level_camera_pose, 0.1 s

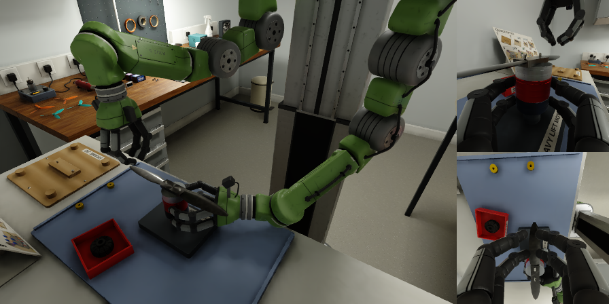R -234 372 533, 9 99 -6, 56 0 83, 11, tips 18 -15 144, 18 12 143, -18 12 143, -18 -12 143. L -121 464 464, -100 0 5, 5 0 100, 49, tips 18 32 146, 18 -33 146, -18 -34 146, -18 33 146. Base. Camera 549, 0 56 83, 100 0 0
R441593383509599494556500583011t500500500i500500500m500500500r500500500 L470616366400500505505500600049t500500500i500500500m500500500r500500500 B500500500

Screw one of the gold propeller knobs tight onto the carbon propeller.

R430597391511599492555500583024t500493503i500510504m500510504r500490504 L470616366400500505505500600034t500466487i500547478m500548477r500453478
